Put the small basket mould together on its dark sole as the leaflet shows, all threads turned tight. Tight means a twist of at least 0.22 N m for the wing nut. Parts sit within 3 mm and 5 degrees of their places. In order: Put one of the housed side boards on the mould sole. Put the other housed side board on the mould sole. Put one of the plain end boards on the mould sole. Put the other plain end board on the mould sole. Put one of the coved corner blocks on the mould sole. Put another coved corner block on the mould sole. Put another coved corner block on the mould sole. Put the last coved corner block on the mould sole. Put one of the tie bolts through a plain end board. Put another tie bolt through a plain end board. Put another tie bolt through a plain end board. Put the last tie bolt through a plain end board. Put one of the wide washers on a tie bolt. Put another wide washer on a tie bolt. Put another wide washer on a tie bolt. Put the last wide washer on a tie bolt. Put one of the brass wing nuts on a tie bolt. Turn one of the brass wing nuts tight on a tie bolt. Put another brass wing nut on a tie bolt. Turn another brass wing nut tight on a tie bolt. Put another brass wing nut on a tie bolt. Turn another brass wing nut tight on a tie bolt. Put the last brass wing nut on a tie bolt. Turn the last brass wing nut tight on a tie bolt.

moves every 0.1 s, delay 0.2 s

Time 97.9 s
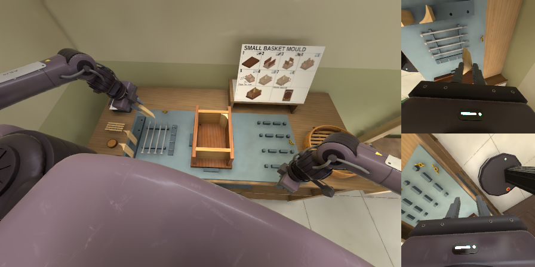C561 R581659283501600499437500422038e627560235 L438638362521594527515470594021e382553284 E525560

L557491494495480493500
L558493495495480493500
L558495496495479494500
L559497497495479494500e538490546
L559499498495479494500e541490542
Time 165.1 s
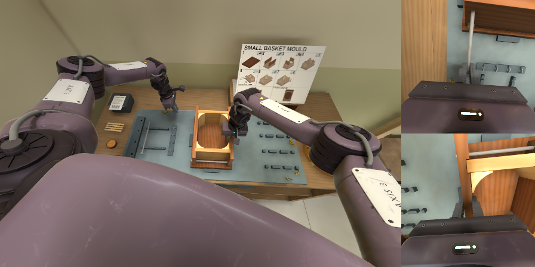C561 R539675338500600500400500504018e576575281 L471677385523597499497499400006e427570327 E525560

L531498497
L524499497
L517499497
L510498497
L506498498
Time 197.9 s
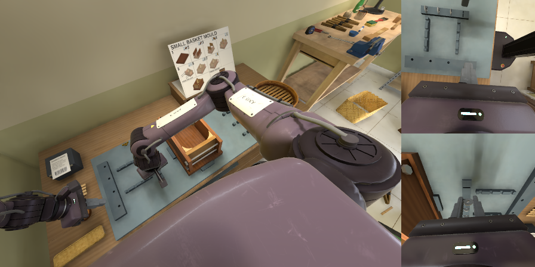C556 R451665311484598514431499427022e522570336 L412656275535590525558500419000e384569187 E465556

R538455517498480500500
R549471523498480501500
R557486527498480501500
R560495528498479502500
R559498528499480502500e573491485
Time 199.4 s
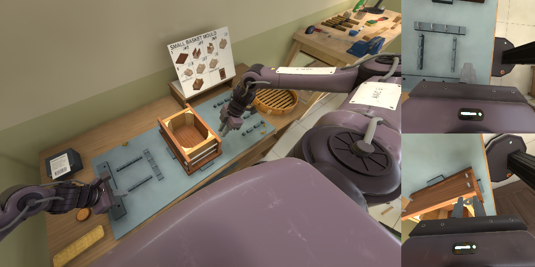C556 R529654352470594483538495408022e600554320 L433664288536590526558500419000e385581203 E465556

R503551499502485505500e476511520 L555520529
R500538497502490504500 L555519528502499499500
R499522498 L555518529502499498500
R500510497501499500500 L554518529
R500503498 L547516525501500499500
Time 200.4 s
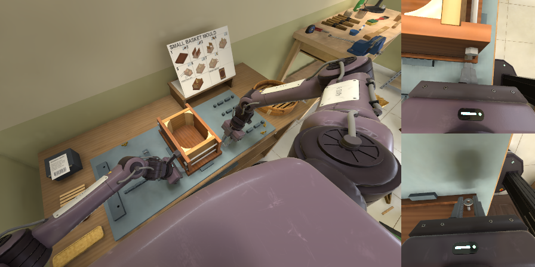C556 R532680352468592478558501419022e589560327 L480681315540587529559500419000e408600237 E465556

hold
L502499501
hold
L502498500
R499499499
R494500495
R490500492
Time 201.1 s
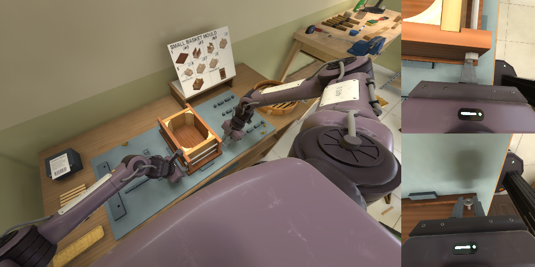C556 R533680353468592478558501419022e590560328 L482681316540587529559500419000e410600238 E465556

R491500493
R495499495
R497499496
R497499497
R498499497
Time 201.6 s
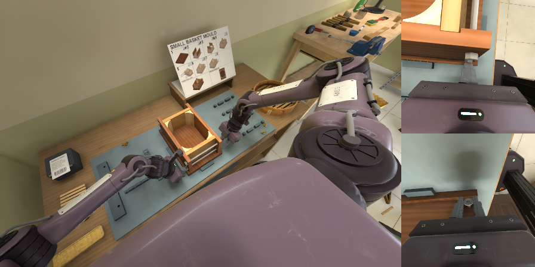C556 R529680350468592478558501419022e589560328 L482681316540587529559500419000e410600238 E465556

hold
hold
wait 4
R499499499
hold
hold
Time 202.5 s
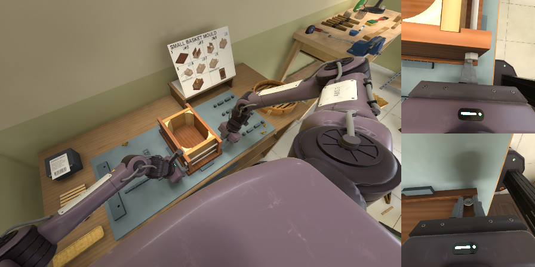C556 R528680350468592478558501419022e589560329 L482681316540587529559500419000e410600238 E465556

hold
R499499498
R498499497500500500510
hold
hold
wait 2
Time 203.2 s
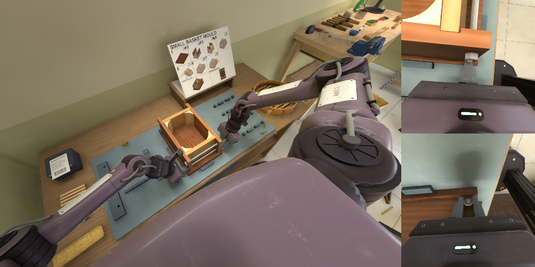C556 R527680349468592478558501419030e589561329 L482681316540587529559500419000e410600238 E465556

hold
hold
R507491503 L497496497
R512483507 L491494493
R510479506 L481494487
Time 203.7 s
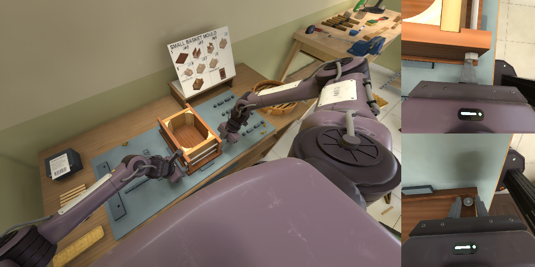C556 R528679349468592478559500419032e590560328 L482681316540587529559500419000e410600238 E465556

R505475502500502499500 L473493482
R500459500499509497500 L456490474500500501500
R495445498498517494500 L441487466499500502500
R478447492498520493500 L435486462499500502500
R460460485499521493497 L436486461498501501500
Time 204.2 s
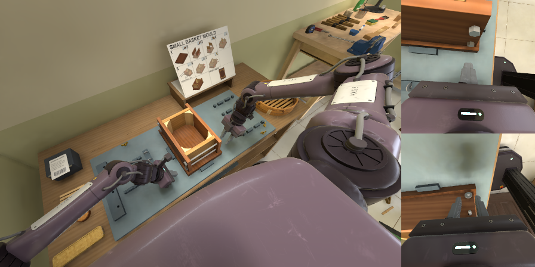C556 R531663352469593480550498414032e598555320 L465677306539588529559501419000e396594223 E465556

R448477481499522493497 L436486463498501501500
R442490480499522493500e467499529 L435487463498500502500
R439497479499522494500e456498534 L435487463498500502500
R439499479499523495500 L439487464498500502500
R440499478500523496500 L452489471
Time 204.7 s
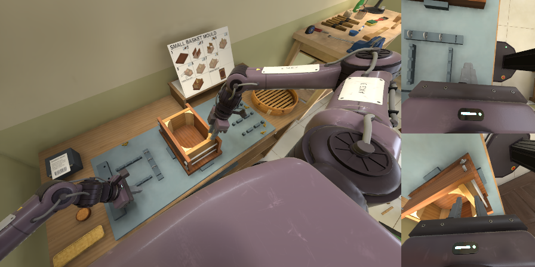C556 R507648344476596490511492401029e586554331 L430669286536590526559500419000e384579199 E465556

R440499478500523496500 L467492480499500501500
R441500478500523497500 L484496489
R441500479501523497500e429506513
R441501479501523497500e424506505 L501500500
R441505479502523498500e426510497
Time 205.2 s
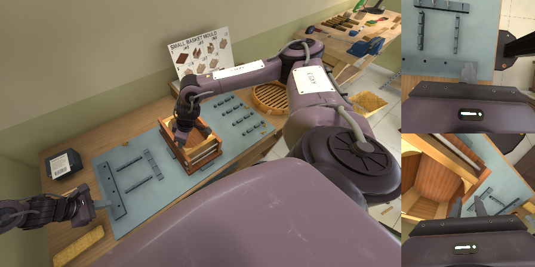C556 R474648332481598499468493406029e553557343 L412665275534591524559500419000e384572189 E465556

R447519480502523498500e431516489
R455533483502522498500
R470547489502522499500
R486555495503521500500
R498548499502515501500
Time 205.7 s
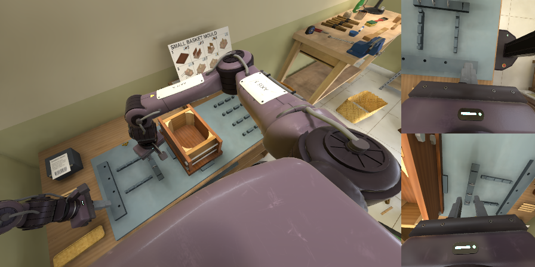C556 R445659322488599509431498427029e518568336 L412665275534591524559500419000e384572190 E465556

R502533500501507501500
R503519501
R502510500 L501499499
Re497499499
R502501500
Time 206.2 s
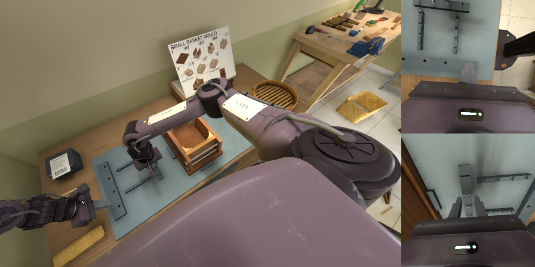C556 R443679321490599514419500441029e514577330 L412665275534591524559500419000e384572189 E465556

hold
hold
hold
hold
hold
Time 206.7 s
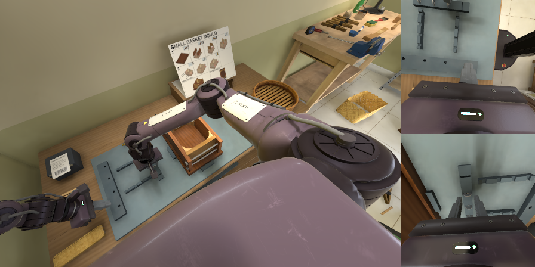C556 R443679322490599514419500441029e514577331 L412665275534591524559500419000e384572189 E465556

R502499500
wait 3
R502511500500501500500
R502521500
R502521500
R501514500501500501500
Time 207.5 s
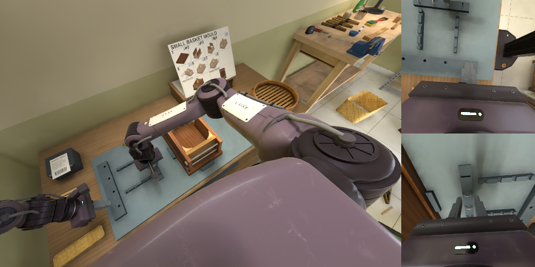C556 R443683322490599514419500442029e513579329 L412665275534591524559500419000e384572190 E465556

R502508500
hold
hold
R501499499500500500471
hold
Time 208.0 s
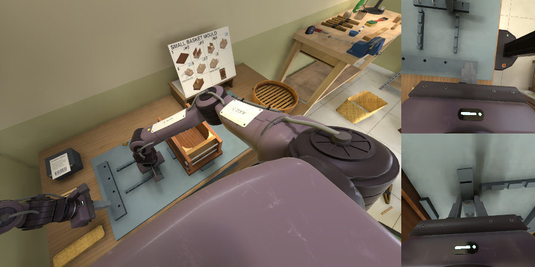C556 R443688322490598514419500442029e513582328 L412665275534591524559500419000e384572190 E465556

hold
hold
hold
hold
hold
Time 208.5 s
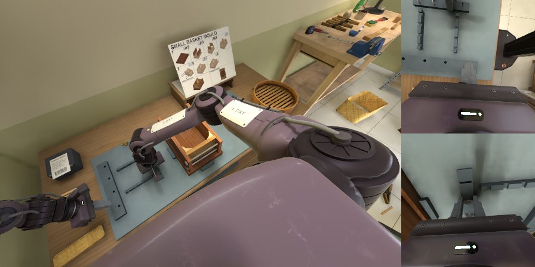C556 R443688322490598514419500442022e513582328 L412665275534591524559500419000e384572190 E465556

hold
R502491500
R501479500500499500500
R501459500499492500500e505476513
R502443499498484500500e508465517
R507436501498479499500e514461518
R514437503498478499500e521463517
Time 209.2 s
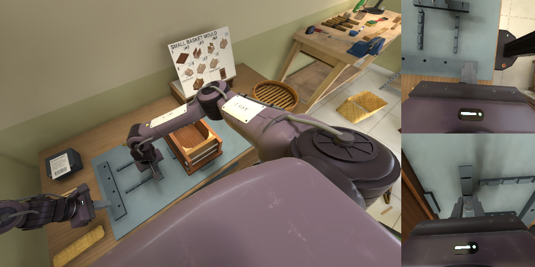C556 R443675322488598513424499435022e516572333 L412665275534591524559500419000e384572189 E465556

R529447508498478500500e537468518
R544459514498477500500e552473517
R555476518498477501500e562481512
R561489520499478501500e566489505
R563497520499478501500e566493498
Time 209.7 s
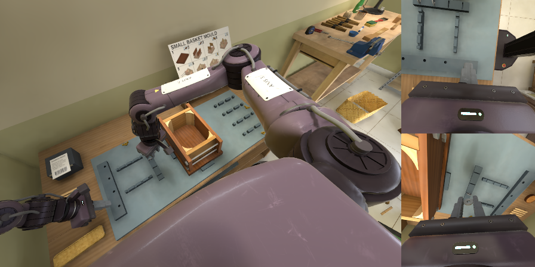C556 R457648327484599504457497410022e540556343 L412665275534591524559500419000e384572190 E465556

R562499520499477502500e567493491
R562500520499477502500e564493485
R562500519500478502500 L505500501
R562499519500478503500 L524500513501500500500
R562499520500478504500 L545500525502500499500
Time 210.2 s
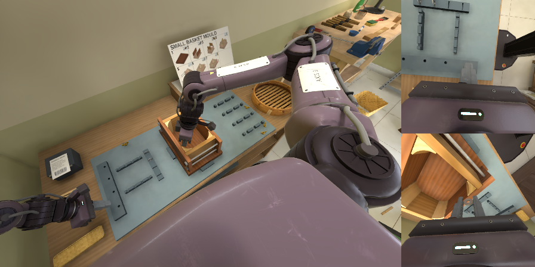C556 R490646338481598496498495400022e576552337 L412665275534591524559500419000e383572190 E465556

R562501521500478504500 L556500531
R561506521500478504500 L557500532501500498500
R553519517501478504500 L556499532
R543533513501479504500 L555500531502500498500
R526537507501484503500 L555500530
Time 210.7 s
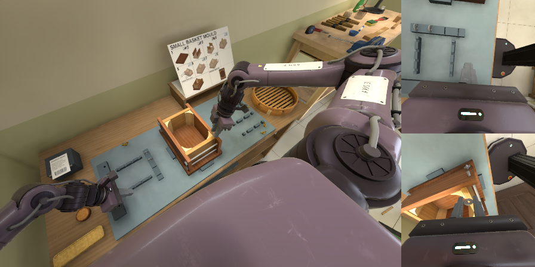C556 R523649350477596487539496408022e598553322 L436666290536590526559500419000e386583207 E465556

R510532502501489502500 L554500529502500498500
R502520499 L554500530
R500509499501499501500 L553500528502500498500
L547499524
R501500498 L537499519501500499500
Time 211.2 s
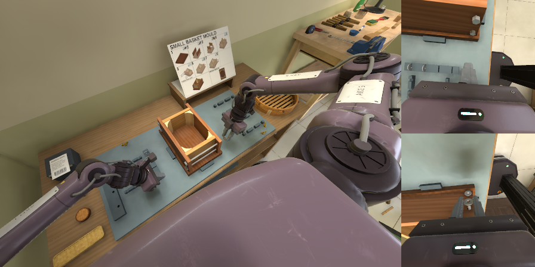C556 R533664353476595482558499419022e596555323 L467666307539588528558500419000e398593229 E465556

R500499498 L523499512
L511499506
L505499503
L504499502
L504499501
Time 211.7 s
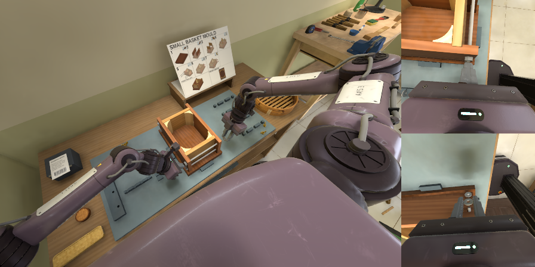C556 R533665353476595483558500418022e595555323 L481666316540587529558500419000e405595239 E465556

hold
hold
hold
R494499495
R489499491
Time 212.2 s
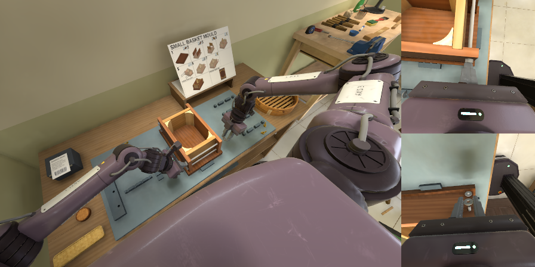C556 R533665353476595483558500418022e596555324 L482666316540587529558500419000e406595240 E465556

R490499491
R494499494e496496504
R497499497e496497503
R497499497
hold
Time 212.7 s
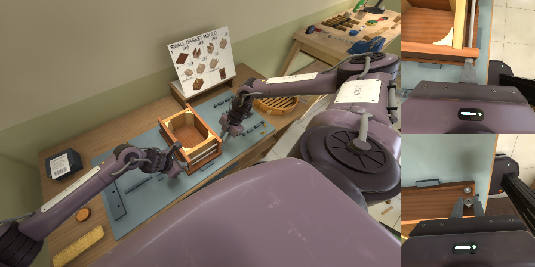C556 R529665350476595483558500418022e595555325 L482666317540587529558500419000e406595240 E465556

R499499498
hold
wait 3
R499499498
hold
hold
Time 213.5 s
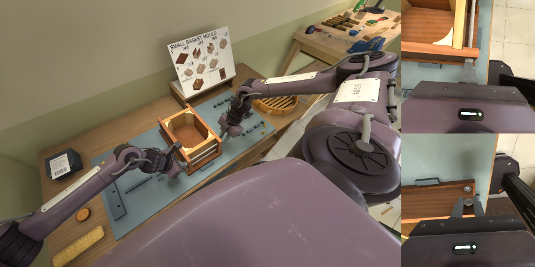C556 R528665350476595483558500418022e595555325 L482666316540587529558500419000e406595240 E465556

hold
R499499498
R498499498500500500510
R498499498
hold
hold
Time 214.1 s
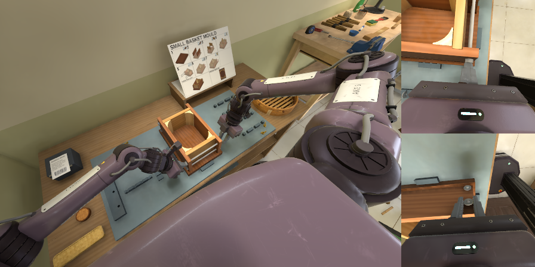C556 R528665349476595483558500418022e594555325 L482666316540587529558500419000e406595240 E465556

hold
hold
hold
hold
R506491503 L497497496
R511482506 L491495493
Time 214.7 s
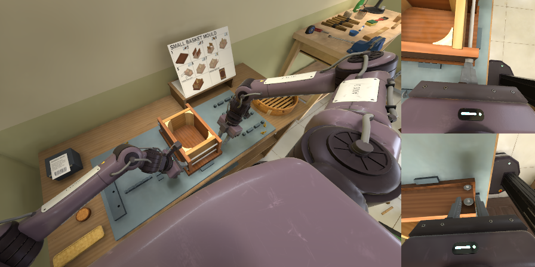C556 R527665349476595483558500418032e594555325 L482666316540587529558500419000e406595240 E465556

R509478505 L483496490501500500500
R502477501500502499500 L474497490502500501500
R480475496500511497500 L457498488504500503500
R458477491500519495500 L441499486506500505500
R443486488500523495500 L434499485508499507500
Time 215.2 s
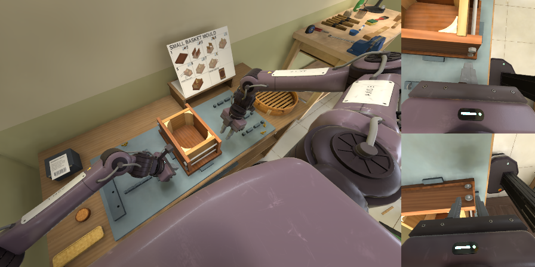C556 R527654351476596484552499414032e597553322 L469665312538587532558504419000e397592231 E465556

R437495486500525495497e461500530 L434499485508499507500
R437499485500525496500e452501532 L435499485507500507500
R437499486501525497500e447502529 L436499485507500508500
R437499486501526498500e442505525 L436499485508499508500
R437499486501526498500e437504521 L436498484508499508500
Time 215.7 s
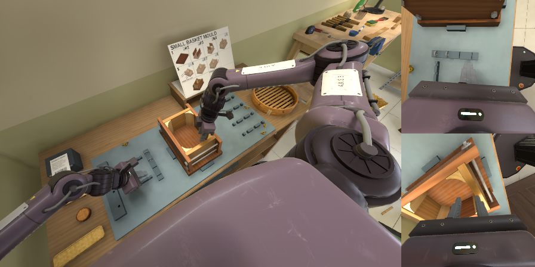C556 R495650344480598495508497400032e577553336 L434664304525586544557523421000e386583207 E465556

R437500485501526498500 L435499484507500508500
R437499486501526499500 L437499485506500507500
R436500486501525500500 L450498489505499506500
R438504486502525500500 L467499492504499505500
R442514487502525501500e432516486 L484499496
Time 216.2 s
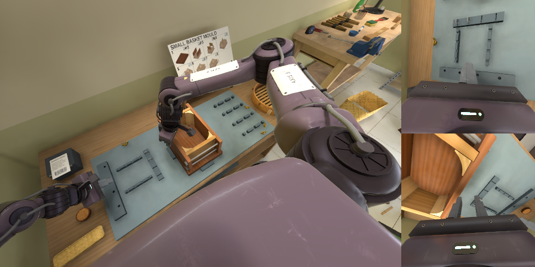C556 R460651337483598506461499408029e541558343 L401664296514583555553540426000e384574190 E465556

R450528489502525501500e439520480
R465544493502525502500e452529477
R480553496503524502500e467534476
R494546499502516502500e482528482
R501532500501507502500
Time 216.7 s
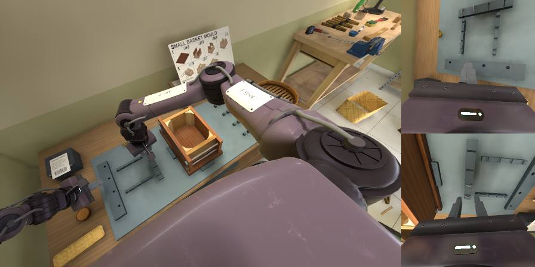C556 R436669332487598517423501436029e512571332 L397664295512582556553543427000e385573189 E465556

R503519502
R502509501
R502504500
hold
hold
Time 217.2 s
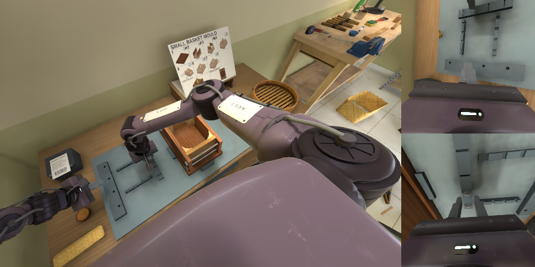C556 R435679331487597518419500441029e510577329 L397664295512582556553543427000e384573188 E465556

R502499500500501500500
hold
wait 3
R502499500
R503499500
hold
